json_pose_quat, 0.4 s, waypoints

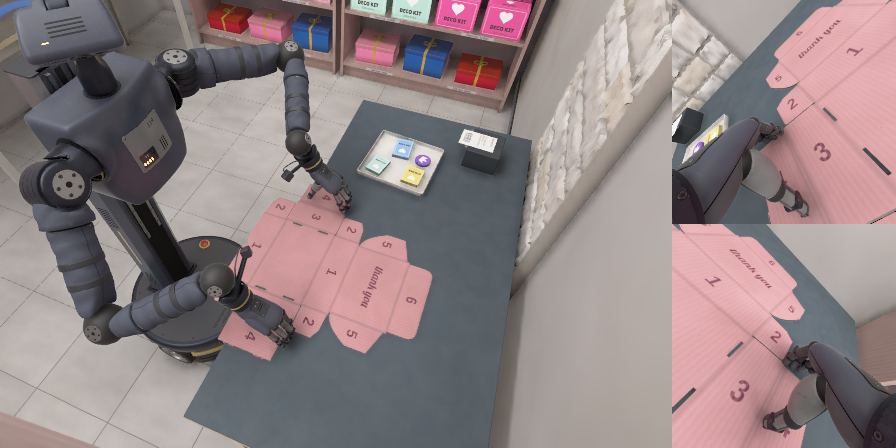R 540 -234 18, -6 -3 -100, 100 8 -6, 80, tips 15 -1 125, 21 93 126, 4 94 126, -12 95 122, -28 96 106. L 523 192 19, -6 3 -100, -100 6 6, 96, tips 15 12 123, 21 -106 124, 4 -106 125, -13 -107 122, -28 -104 102. Base. Camera 834 -561 987, -21 57 -80, 93 36 1
{"right": {"position": [0.540, -0.234, 0.018], "rotation": [0.011, -0.679, -0.734, 0.031], "gripper": 0.080, "thumb": [0.015, -0.001, 0.125], "index": [0.021, 0.093, 0.126], "middle": [0.004, 0.094, 0.126], "ring": [-0.012, 0.095, 0.122], "little": [-0.028, 0.096, 0.106]}, "left": {"position": [0.523, 0.192, 0.019], "rotation": [0.013, 0.685, -0.727, -0.032], "gripper": 0.096, "thumb": [0.015, 0.012, 0.123], "index": [0.021, -0.106, 0.124], "middle": [0.004, -0.106, 0.125], "ring": [-0.013, -0.107, 0.122], "little": [-0.028, -0.104, 0.102]}, "base": [0.000, 0.000, 0.000]}

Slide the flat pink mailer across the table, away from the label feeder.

{"right": {"position": [0.525, -0.226, 0.017], "rotation": [0.016, -0.681, -0.731, 0.034], "gripper": 0.079, "thumb": [0.015, -0.001, 0.124], "index": [0.023, 0.091, 0.126], "little": [-0.028, 0.096, 0.107]}, "left": {"position": [0.513, 0.198, 0.018], "rotation": [0.015, 0.682, -0.730, -0.036], "middle": [0.005, -0.104, 0.125]}}
